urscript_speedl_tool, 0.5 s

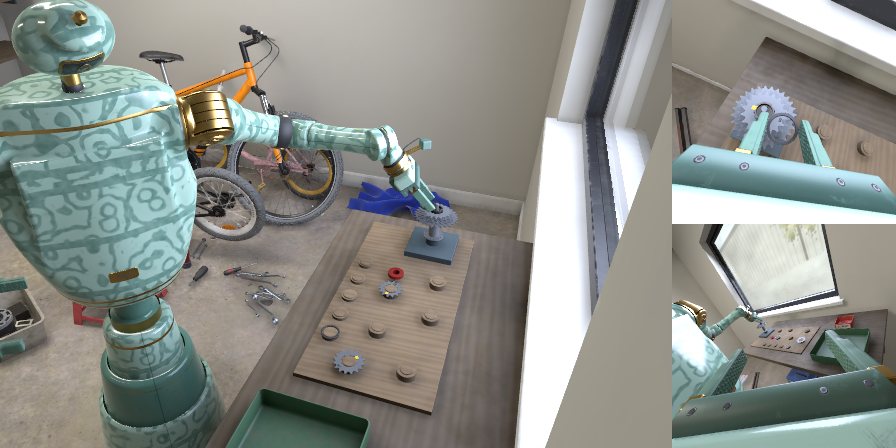R -483 567 604, 93 7 36, 34 19 -92, 110. L 242 735 1202, 64 76 -7, -12 1 -99, 43. Base. Camera 919, 0 56 83, 100 0 0

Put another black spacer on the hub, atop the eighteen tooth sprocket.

speedl(in_tool([0.000, 0.000, 0.000, 0.00, 0.00, 0.00]), a=5) # right
rq_move(0) # right
speedl(in_tool([0.017, -0.059, 0.050, -0.01, 0.00, 0.01]), a=5) # left
rq_move(185) # left
set_base([0.000, 0.000, 0.000])
